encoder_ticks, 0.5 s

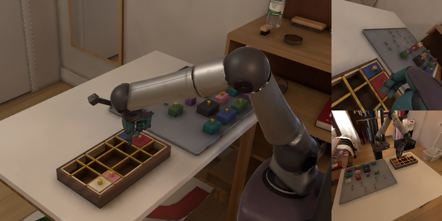R joints -55 37 -44 94 -15 59 99, 533 79 101, 0 -1 -100, 27 -96 1, 27, tips 15 26 125, 24 67 125, 6 68 126, -10 41 65, -22 39 59. Torso joints 585. Base. Camera -55 990 880, 39 -75 -53, -87 -50 6
1423,2472,1546,3117,1881,2724,3172,27,15,26,125,24,67,125,6,68,126,-10,41,65,-22,39,59,585,0,0,2048

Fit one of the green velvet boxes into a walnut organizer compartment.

1621,2436,1517,3183,1860,2560,3009,27,15,25,125,24,68,125,6,67,126,-10,40,65,-21,39,59,585,0,0,2048
